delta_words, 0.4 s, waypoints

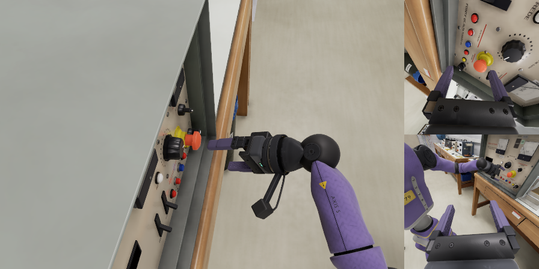R 438 429 621, -63 12 -77, -78 -19 60, 68. L 7 525 429, -83 42 37, -46 -89 -4, 68. Camera 1563, -5 73 68, 100 7 0

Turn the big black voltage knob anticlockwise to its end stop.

R right 0 tipaway 0 L left 21 up 38 near 16 tipnear 42 cw 4 tipleft 29
